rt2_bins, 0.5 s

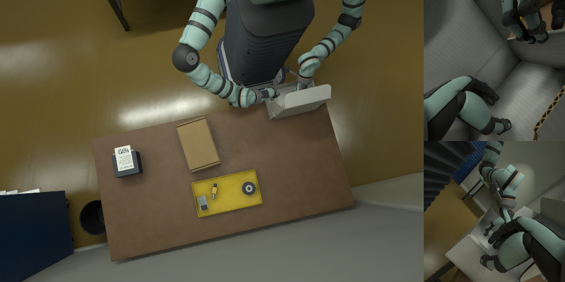R 407 -103 797, -1 31 -95, -2 95 31, 23, tips 13 22 104, 18 57 105, 4 57 105. L 438 18 742, 7 -8 -99, -98 17 -8, 37, tips 13 -13 105, 17 -63 105, 3 -63 105. Base. Camera 706 -438 1975, -13 3 -99, 22 97 0

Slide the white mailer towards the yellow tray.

0 129 127 110 128 128 128 217 128 132 128 128 123 128 128 122 128 139 140 129 138 110 118 148 128 128 128 128 129 128 128 128 128 128 128 128
